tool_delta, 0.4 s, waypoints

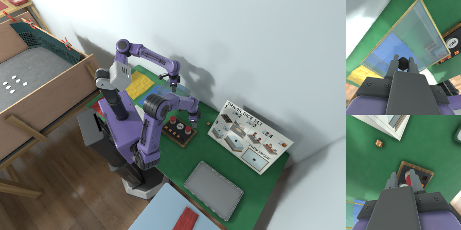R 104 1019 577, 14 99 -7, -15 -5 -99, 36. L -34 958 834, -1 100 -1, -3 -1 -100, 27. Base. Camera 1146, -4 84 54, 100 4 0

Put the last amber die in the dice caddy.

R505495500499502506500 L500500498500500500493 B500500500
